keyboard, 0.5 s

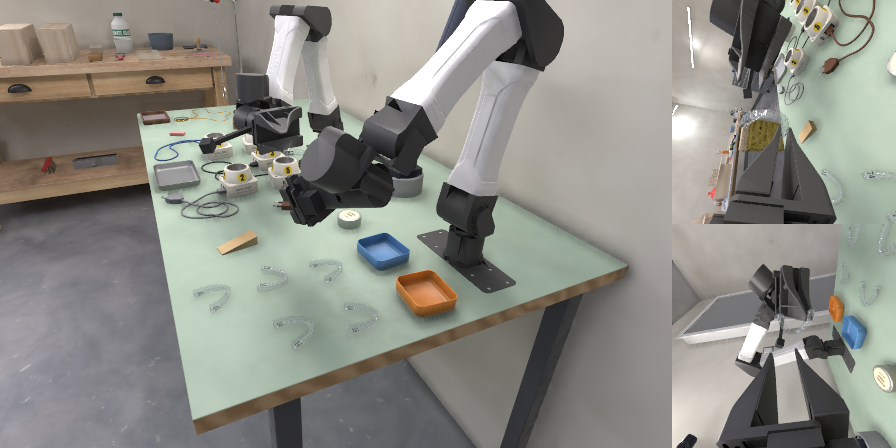R -95 233 725, 67 -4 -74, 1 100 -4, 28. L -52 273 647, -71 34 62, 39 92 -6, 9. Camera 420, 1 48 87, 100 -1 0

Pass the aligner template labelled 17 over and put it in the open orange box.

R> d6 f3 s7 k1 q3 j2 L> d2 f2 w15 i4 j1 x4
